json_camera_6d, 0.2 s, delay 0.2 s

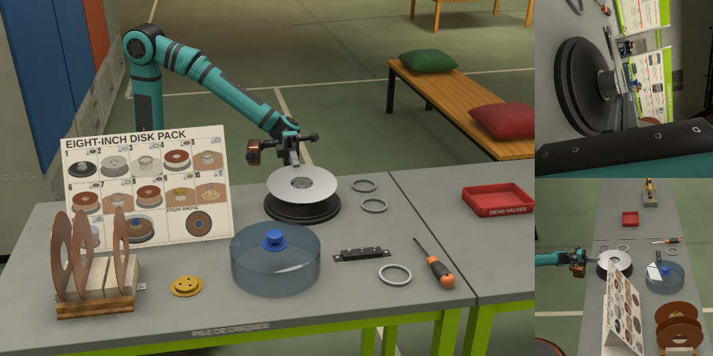R 86 -36 1626, 13 53 -84, -3 -84 -54, 1. Base. Camera 814, -3 -88 -47
{"arm": {"position": [0.086, -0.036, 1.626], "rotation": [0.992, -0.090, 0.094, -0.025, -0.842, -0.539], "gripper": 0.001}, "base": [0.000, 0.000, 0.000]}

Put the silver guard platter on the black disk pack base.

{"arm": {"position": [0.088, -0.027, 1.631], "rotation": [0.991, -0.091, 0.093, -0.027, -0.844, -0.535], "gripper": 0.000}, "base": [0.000, 0.000, 0.000]}
